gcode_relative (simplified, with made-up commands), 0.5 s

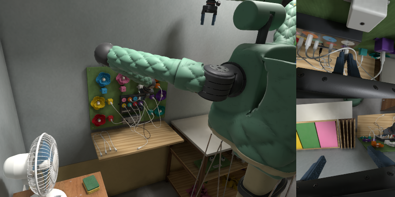R 660 -339 883, 0 0 -100, 0 100 0, 110. L 825 101 290, 55 -10 -83, -18 -98 0, 10. Base. Camera -402 910 906, 76 -53 -38, -56 -83 5

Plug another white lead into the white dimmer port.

T1 G91 G1 X-2.5 Y1.1 Z1.3
T2 G91 G1 X13.5 Y-2.3 Z1.0 A0.0 B0.0 C0.0 S0.2
M100 (base) -0.3 0.1 0.0
